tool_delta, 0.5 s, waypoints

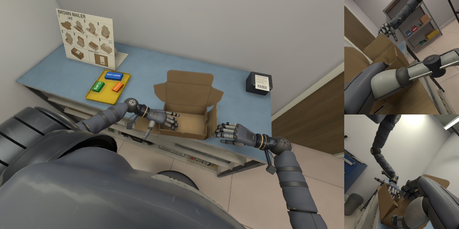R 213 570 207, -71 67 23, -64 -74 20, 48, tips 15 15 124, 21 78 125, 4 78 125, -12 78 122, -27 81 109. L -33 673 307, 40 91 -9, -88 41 23, 86, tips 122 -2 32, 22 -101 125, 4 -107 125, -12 -99 122, -40 -123 85. Base. Head 26 60. Camera 1465, 0 87 50, 100 0 0

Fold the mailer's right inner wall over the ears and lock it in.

R486537548510501499501t500500500i500500500m499502501r500501500l500500500 L501503506500502500482t500502499i498516502m500502500r500500500l500500500 B500500500
